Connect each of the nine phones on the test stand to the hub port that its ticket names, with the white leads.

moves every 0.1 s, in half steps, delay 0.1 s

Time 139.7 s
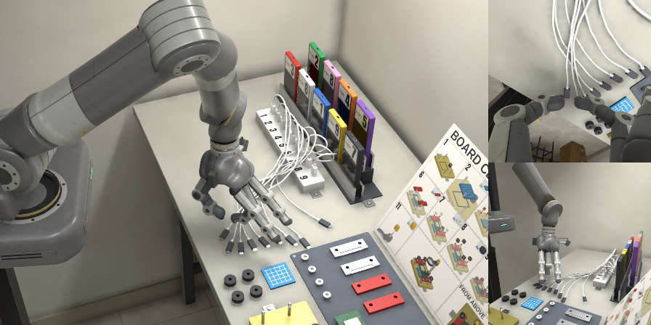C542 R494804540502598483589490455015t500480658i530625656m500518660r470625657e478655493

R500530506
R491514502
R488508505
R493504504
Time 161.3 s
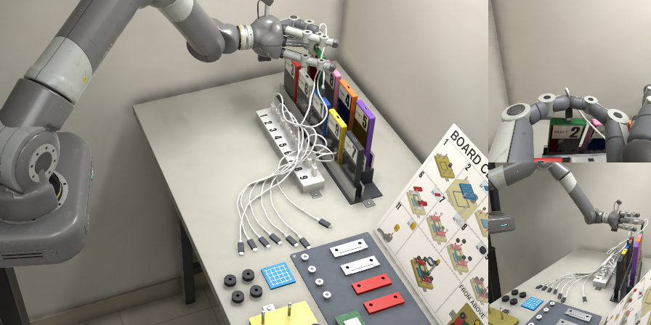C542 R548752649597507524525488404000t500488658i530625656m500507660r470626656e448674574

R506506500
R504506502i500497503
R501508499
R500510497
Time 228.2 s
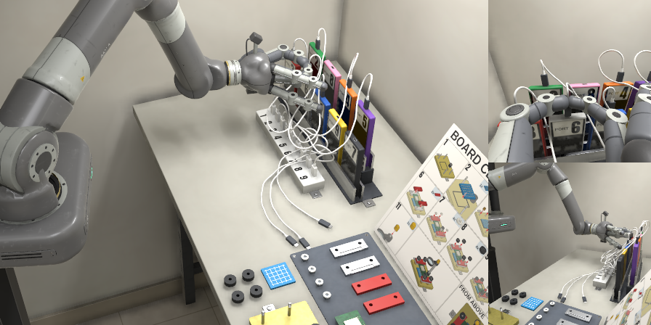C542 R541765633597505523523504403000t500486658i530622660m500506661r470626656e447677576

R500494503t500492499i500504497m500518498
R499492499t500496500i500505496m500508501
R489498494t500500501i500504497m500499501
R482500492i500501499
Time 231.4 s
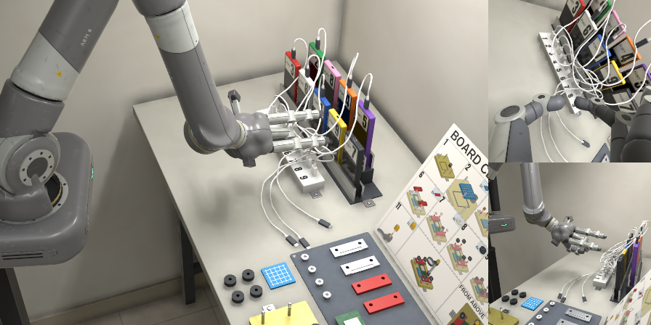C542 R518780576545566560587452488015t500480658i530625657m500518660r470625657e450643542

R512520438469480501500e502498496
R513520437467480503500
R512520438469480504500
R515518436469482504500e503504506
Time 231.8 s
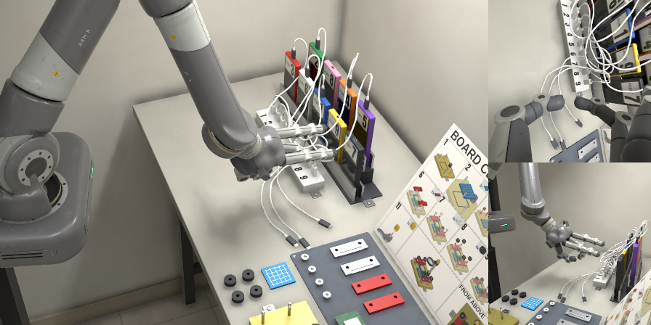C542 R521785562535580549588454513015t500480658i530625657m500518660r470625657e451643540

R515518438467484503500
R511518444466484504500
R513518448466484504500
R515518448466484504500
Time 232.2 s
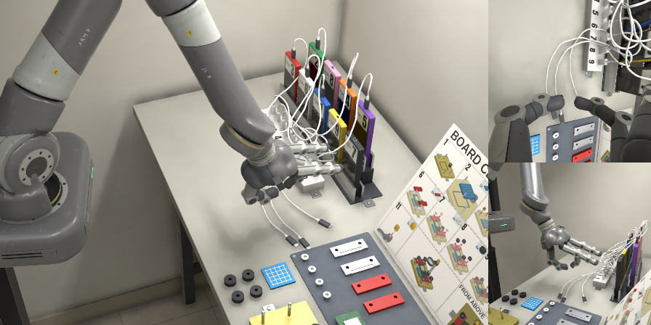C542 R524790548527591532586462535015t500480658i530625657m500518660r470625657e452644541

R512518454466486507500
R510518464466486507500e493536558
R509520471466486507500e488546570
R507522478467488505500
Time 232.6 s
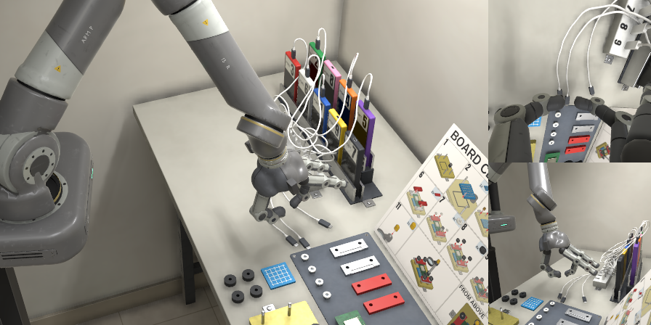C542 R526794538520597511582477553015t500480658i530625657m500518660r470625657e452650550

R505520488474492504500
R502518493483494505500
R500510497491496502500
R499504499
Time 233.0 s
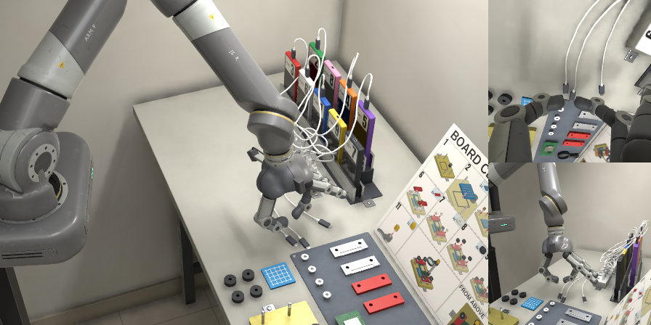C542 R527798535516599495579490561015t500480658i530625657m500518660r470625657e450659561

hold
hold
R490538507
R482572510
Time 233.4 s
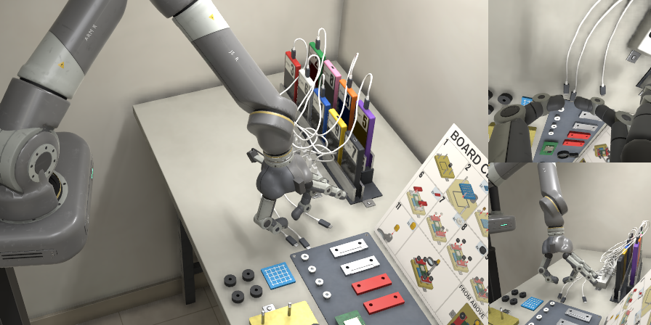C542 R527799535517598495579489561015t500480658i530625657m500518660r470625657e450660562

R487564506
R496538501
R499516499
hold
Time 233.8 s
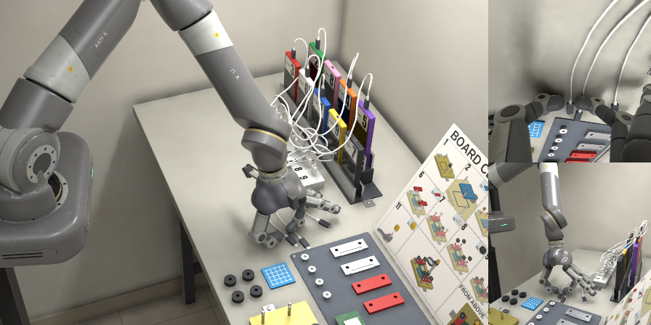C542 R525811536517598495579490561014t500480657i530625657m500518660r470625657e455666564

hold
Rt500503501m500496500
hold
Rm500496500
Rt500503501m500495500
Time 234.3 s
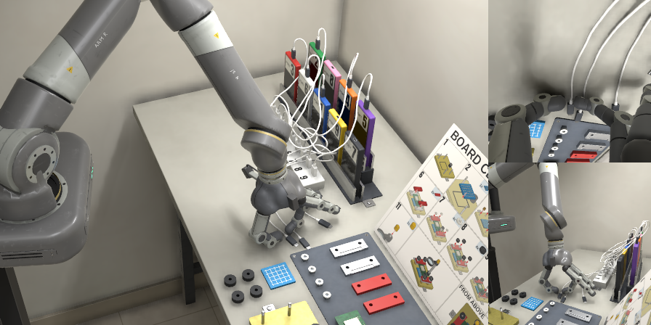C542 R525811536516599495579490561010t500482657i530625657m500515660r470625657e455667564

R501502501t500503501
Rm500496500
Rt500503501m500495500
Rt500503501
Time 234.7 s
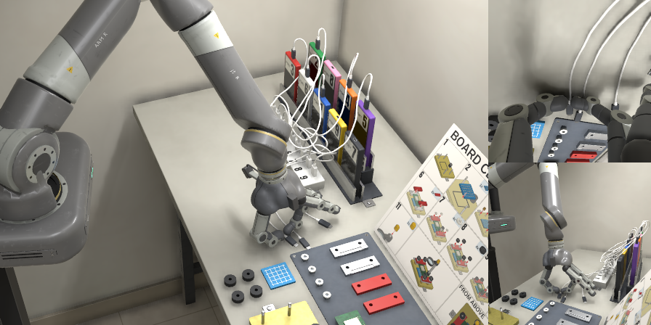C542 R525811536517599495579490561002t500486657i530625657m500511660r470625657e455667564

Rt500503501
Rt500502499i500499501m500494497r500499501
Rt500510494i500495504m500481488r500494505
Rt500517488i500493506m500471478r500493506
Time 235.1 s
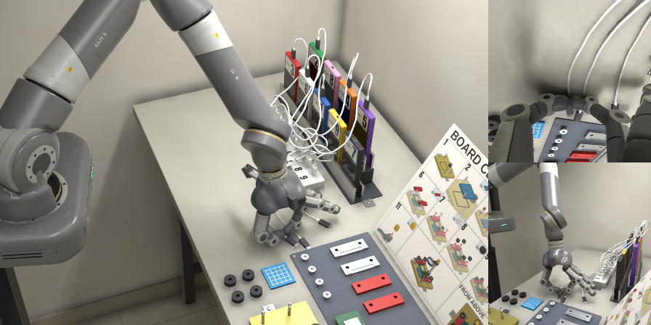C542 R525811536517599495579490561000t500488657i530625657m500509661r470625657e455666564

Rt500519487i500493506m500469475r500493506
Ri500492506m500470476r500492506
Ri500492506r500492506
Ri500492506r500492506
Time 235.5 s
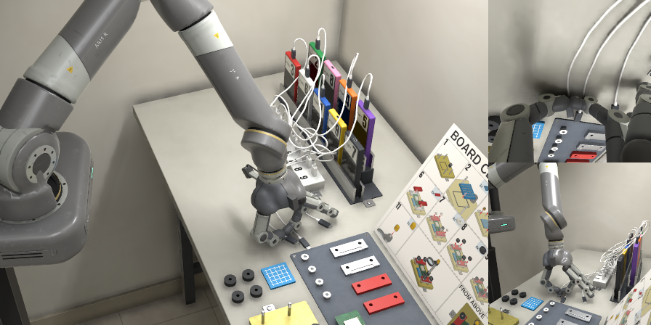C542 R525811536517599495579490561000t500488657i530617663m500508660r470617663e455667564

Rt500519487i500492505r500492505
Ri500492505m500469475r500492505
Ri500492505r500492505
Ri500513490r500517487
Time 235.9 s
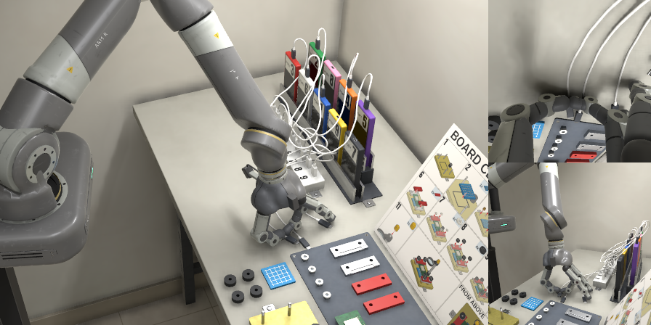C542 R525811536517598495579490561000t500488657i530609669m500508660r470607670e455667564

Ri500517486m500469475r500518487
Ri500517486r500518487
Ri500510491r500513489
Ri500502499r500505495
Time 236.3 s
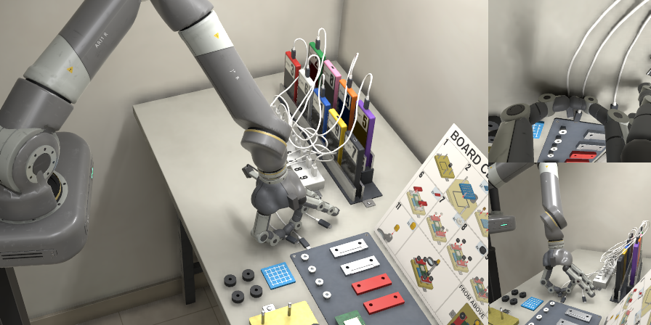C542 R525811536517598495579489561000t500488657i530622659m500508660r470623659e455666563

Ri500498502r500502498
Ri500498502
hold
hold
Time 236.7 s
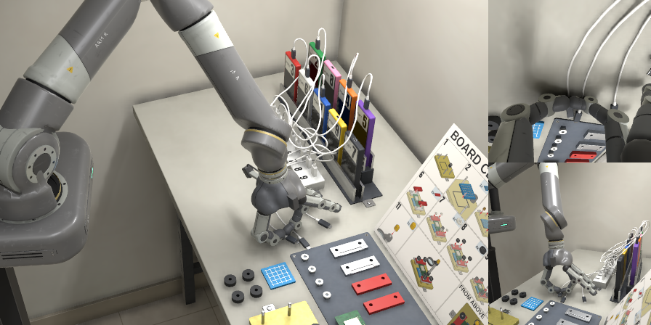C542 R525811536517598495579490561000t500488657i530623658m500508660r470627655e455667564

hold
R492486497504504499500
R486470494509506498500
R488462492517512495500
R489466494526516493500
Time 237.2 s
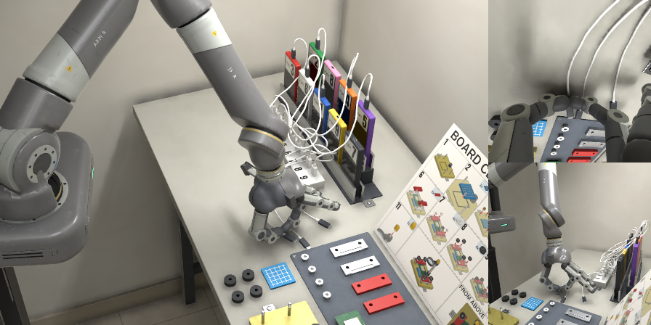C542 R523808536517598498580487559000t500488657i530624658m500508661r470627655e454662561

R494470497529518493500
R496470498529520493500
R497468503532520493500
R501468504532520493500
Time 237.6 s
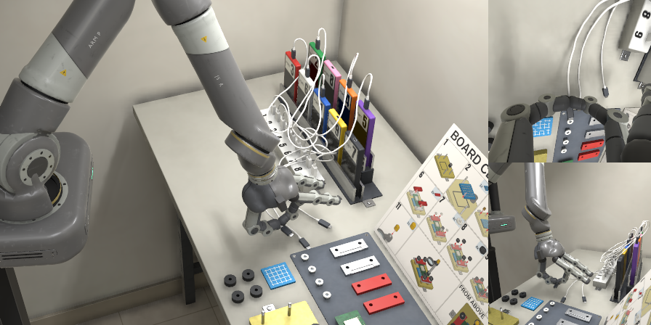C542 R522801535524596515586472543000t500488657i530624657m500507660r470627655e457651546

R507468505532520493500
R507466507530520494500
R509466510529520493500
R513466515530520492500
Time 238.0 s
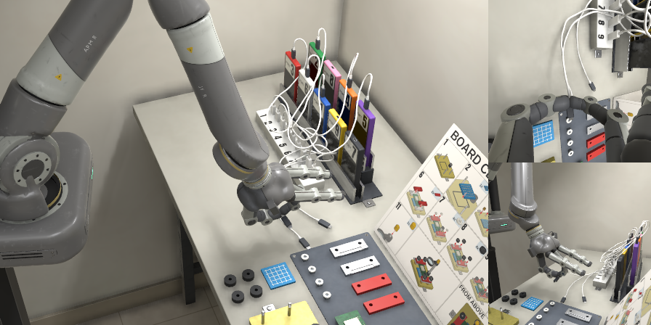C542 R523793537533589532589460521000t500488657i530624657m500507660r470627655e458645535

R515466516530520494500e503492476
R517464519530520494500
R520464522529520493500
R523464522529522493500
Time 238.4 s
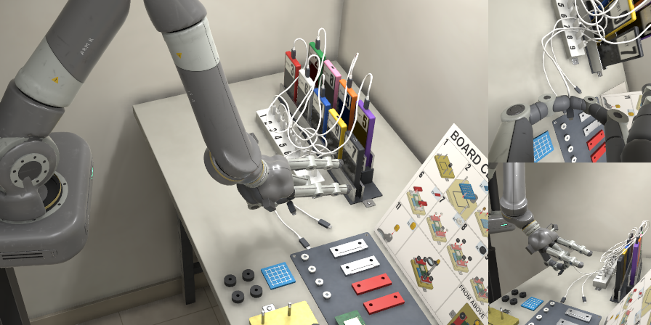C542 R526785541543578545588453497000t500488657i530624657m500507660r470627655e458642529

R526464525530522494500
R528464526530522494500
R531464529529522493500
R531466531529522493500
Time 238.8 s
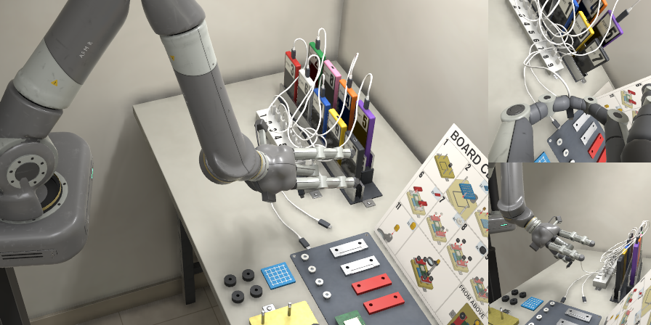C542 R533777547555565552583453471000t500488657i530624657m500507660r470627655e458641525

R532466533529522493500
R534468531529522493500e507508507
R535468533529522493500e506510513
R535470536529522493500
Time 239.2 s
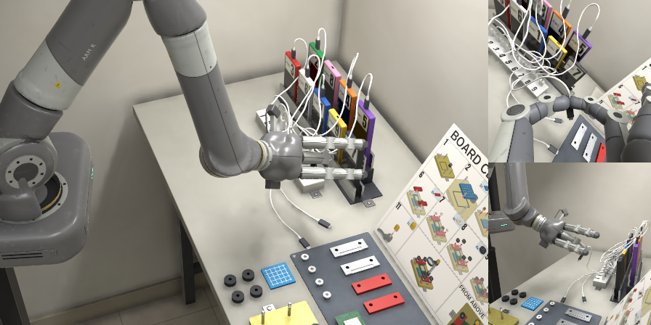C542 R540769554567551554574458447000t500488657i530624657m500507660r470627655e459642525

R536472534527524491500
R537474532526524493500
R535478533526524493500
R534482534527524491500
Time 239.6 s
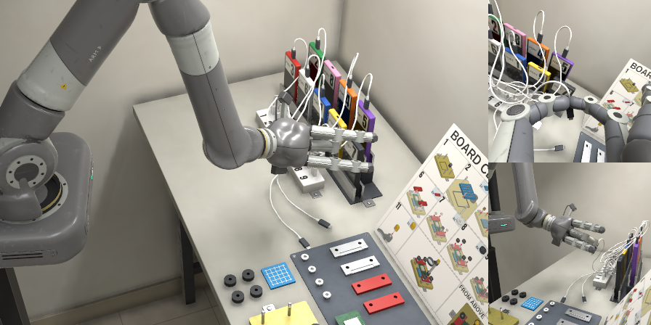C542 R549762561579536550561468428000t500488657i530624657m500507660r470627655e461644528

R532486533527524491500
R532488530529524493500
R530492527526524493500
R527496527526524493500e515534535
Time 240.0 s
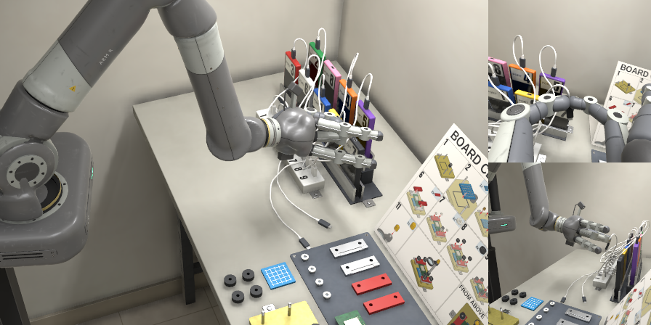C542 R557758568589522541545482412000t500488657i530624657m500507660r470627655e465649532

R524502524527524491500
R522506518525524491500
R518512514519518494500
R512514511513512496500
